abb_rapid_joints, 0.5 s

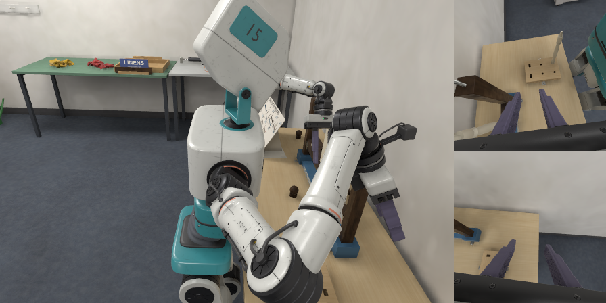R joints 140 72 -95 123 -78 101 56, 401 -320 517, 50 -4 -87, -8 -100 0, 65. L joints 118 58 -101 114 -54 70 -36, 397 125 405, 1 -51 -86, -100 -1 0, 41. Torso joints 388. Base. Camera 37 -810 958, 1 87 -49, 100 1 3
T_ROB_R: MoveAbsJ [140.0,71.8,-94.8,123.0,-78.4,100.6,55.8], vmax, fine, tool0;
T_ROB_R: g_MoveTo 65.4;
T_ROB_L: MoveAbsJ [118.0,57.8,-101.5,114.4,-54.2,69.8,-35.9], vmax, fine, tool0;
T_ROB_L: g_MoveTo 40.9;
Set_torso [387.9];
Set_base [0.0,0.0,0.0];

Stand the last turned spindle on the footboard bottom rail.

T_ROB_L: MoveAbsJ [117.7,48.3,-103.4,127.8,-62.9,55.2,-15.9], vmax, fine, tool0;
Set_base [-0.2,0.0,0.0];
